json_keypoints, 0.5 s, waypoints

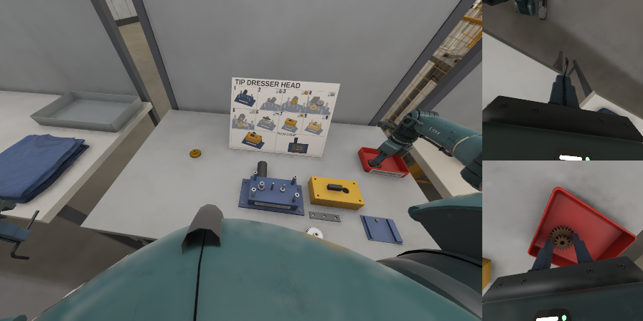R 431 -651 879, 1 0 -100, 34 -94 0, 38. L 276 422 1048, 0 0 -100, -1 100 0, 4. Base. Head -10 50. Camera 105 -14 1398, 63 -11 -77, -17 -99 0
{"right": {"points": [429.8, -651.0, 998.6, 420.9, -623.5, 878.6, 440.7, -678.1, 878.7]}, "left": {"points": [277.0, 422.7, 1167.8, 276.4, 434.1, 1047.7, 276.5, 410.4, 1047.8]}, "base": [0.0, 0.0, 0.000], "head": [-0.173, 0.873]}

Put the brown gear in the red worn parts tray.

{"right": {"points": [429.2, -650.3, 1042.4, 420.3, -623.1, 922.2, 440.3, -677.7, 922.5]}, "left": {"points": [277.1, 423.1, 1168.2, 276.6, 432.8, 1048.1, 276.7, 412.5, 1048.2]}, "base": [-0.2, -0.1, 0.000], "head": [-0.175, 0.872]}
